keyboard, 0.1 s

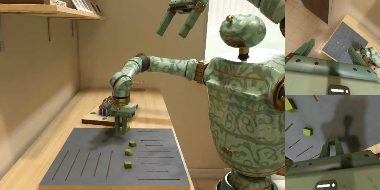R -85 436 1037, -1 100 0, -94 0 35, 17. L 81 17 751, -48 85 -23, -43 0 90, 110. Base. Camera 490, 0 26 97, 100 -2 0

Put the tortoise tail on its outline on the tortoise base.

R> a2 r1 w5 e4 x17
